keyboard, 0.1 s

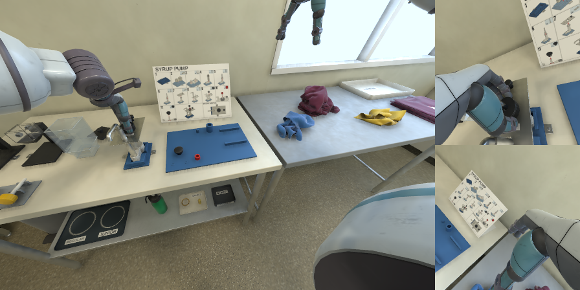R 279 66 631, 0 100 0, -54 0 84, 119, tips 21 -14 152, 30 130 154, 6 130 155. L -362 337 480, 0 100 0, 57 0 -82, 44, tips 22 -26 153, 33 -89 154, 8 -91 155. Base. Camera 478, 0 68 73, 100 0 0

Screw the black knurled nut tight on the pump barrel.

L> q2 thumb 0 2 0 index 0 -1 0 middle 0 -2 0
